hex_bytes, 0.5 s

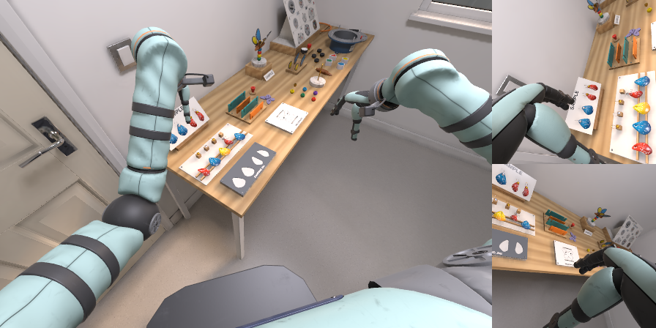R 258 362 412, 0 100 0, -24 0 97, 81, tips 13 -10 103, 18 89 104, 3 90 105. L -158 345 454, 0 100 0, 24 0 -97, 81, tips 13 10 103, 18 -89 104, 3 -89 105. Base. Head -14 51. Camera 679, 0 79 61, 100 0 0

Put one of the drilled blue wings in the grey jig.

7FB80280280080080000080080080080080080080080080080080080080080080000080080080080080080080080080075849A8E4800800
